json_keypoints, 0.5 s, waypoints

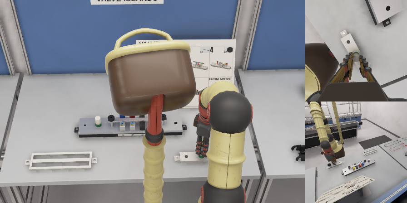R 401 -51 60, 1 0 -100, 87 -49 1, 21. Base. Camera -616 262 1386, 69 -8 -72, -10 -99 1
{"arm": {"points": [400.4, -51.2, 180.1, 383.2, -41.3, 60.0, 419.1, -61.4, 60.2]}, "base": [0.0, 0.0, 0.000]}

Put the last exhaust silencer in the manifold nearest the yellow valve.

{"arm": {"points": [412.4, -40.9, 208.7, 403.7, -37.9, 87.9, 436.6, -45.5, 90.1]}, "base": [0.1, 0.1, 0.000]}
